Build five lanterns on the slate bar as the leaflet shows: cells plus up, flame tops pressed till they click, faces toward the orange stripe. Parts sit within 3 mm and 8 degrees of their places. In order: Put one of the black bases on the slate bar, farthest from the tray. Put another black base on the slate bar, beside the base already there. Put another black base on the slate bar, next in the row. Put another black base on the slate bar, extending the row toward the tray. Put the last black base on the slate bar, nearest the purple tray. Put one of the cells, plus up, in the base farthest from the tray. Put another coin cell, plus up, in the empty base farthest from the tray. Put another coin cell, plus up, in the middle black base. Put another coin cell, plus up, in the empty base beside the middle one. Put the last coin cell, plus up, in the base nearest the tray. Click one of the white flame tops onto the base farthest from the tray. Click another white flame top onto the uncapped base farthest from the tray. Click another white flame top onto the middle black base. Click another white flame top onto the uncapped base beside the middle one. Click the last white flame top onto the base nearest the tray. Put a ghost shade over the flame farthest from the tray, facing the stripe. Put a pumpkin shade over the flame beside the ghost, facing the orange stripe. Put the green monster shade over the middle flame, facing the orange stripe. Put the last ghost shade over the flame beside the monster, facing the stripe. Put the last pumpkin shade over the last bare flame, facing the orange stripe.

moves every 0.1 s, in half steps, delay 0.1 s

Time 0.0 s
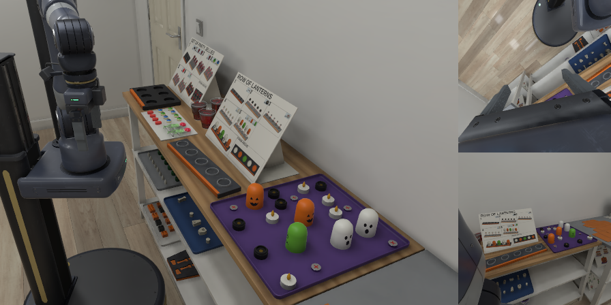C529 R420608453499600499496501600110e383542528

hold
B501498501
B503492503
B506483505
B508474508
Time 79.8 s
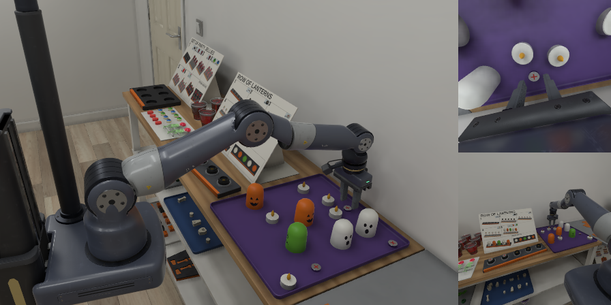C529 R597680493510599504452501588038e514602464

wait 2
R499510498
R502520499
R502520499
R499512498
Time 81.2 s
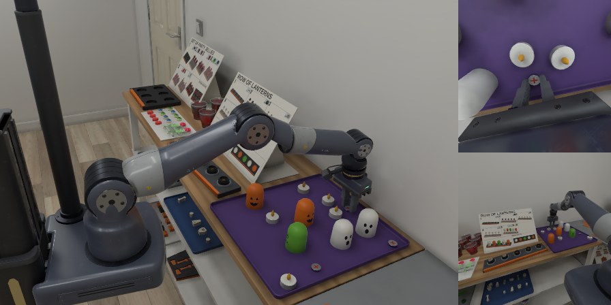C529 R598685493510599505452501588023e515604464

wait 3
R498482501
R494464501
R479440502
R457428503
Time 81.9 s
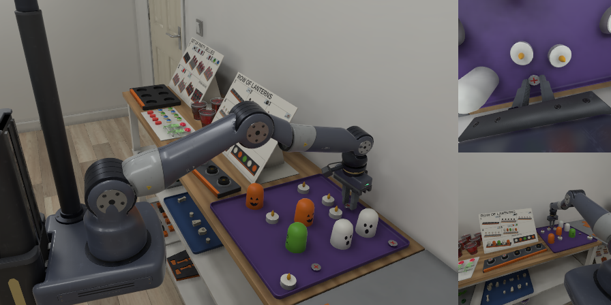C529 R597680493510599505452501588023e513598464

R433430508
R415444513
R404458518
R400466524498498501500
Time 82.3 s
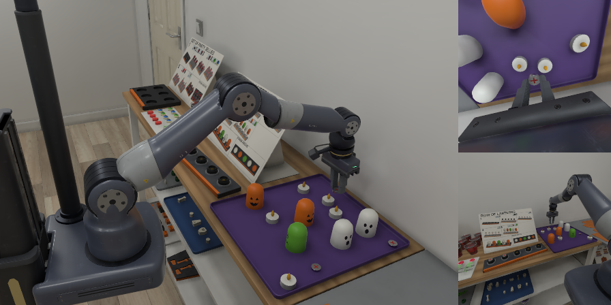C529 R584668495511599505452501588023e504582464

R401476530
R402482537501498502500
R402486541
R404488545
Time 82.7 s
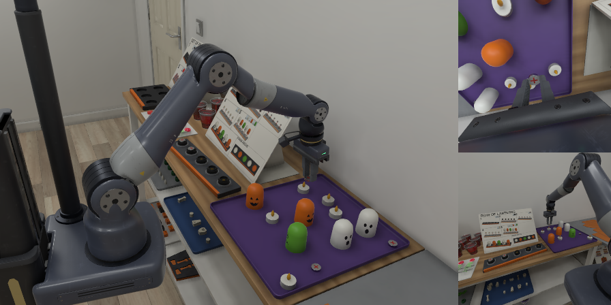C529 R561662503510599505451501587023e486565466

R404492549500498500500
R407494550
R408496554501498502500
R411498555501498502500
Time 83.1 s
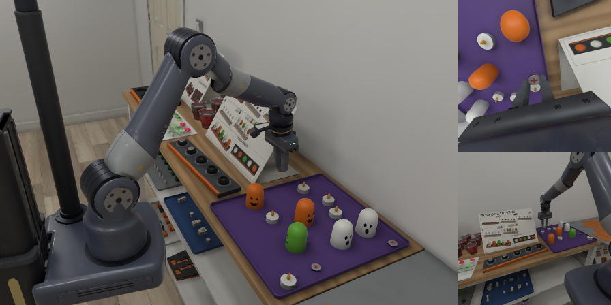C529 R540661514511599505450501587023e475559469

R411498559
R411498559500498500500
R413502558
R414502560501498502500
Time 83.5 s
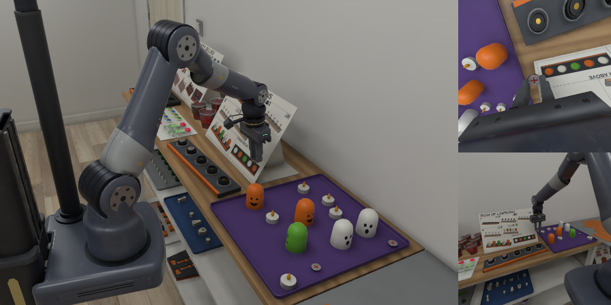C529 R523661526511599505449501586023e468557473

R414502560
R413504558
R412506556500498500500
R411508555
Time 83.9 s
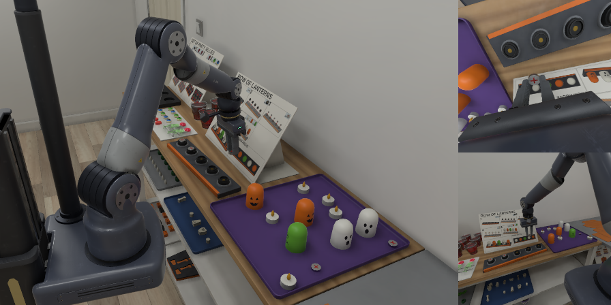C529 R502662541510599505448501585023e459557480

R412512552
R418516547
R437518535
R456518524
